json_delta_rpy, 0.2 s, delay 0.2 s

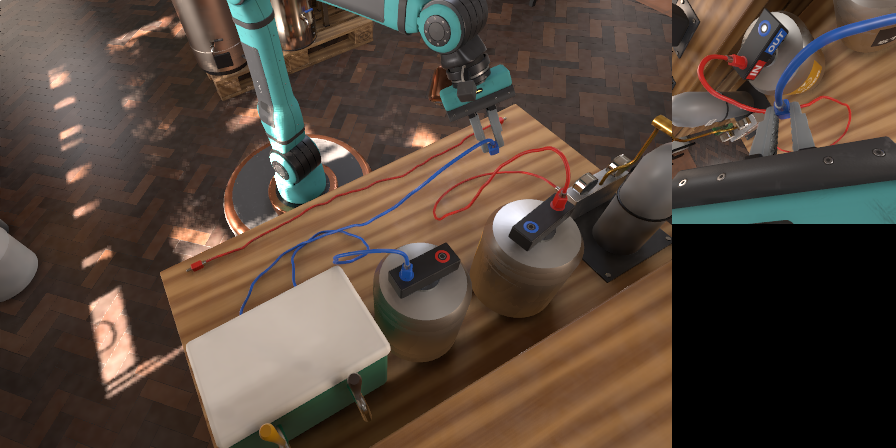R 673 184 331, 52 11 -85, -39 -85 -35, 16. Camera 1039 -292 893, -53 22 -82, 50 86 -10

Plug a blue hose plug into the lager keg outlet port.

{"arm": {"position": {"x": 41.6, "y": -6.5, "z": 3.0}, "rotation": {"roll": -6.3, "pitch": -3.4, "yaw": 4.3}, "grip": 0.00}}
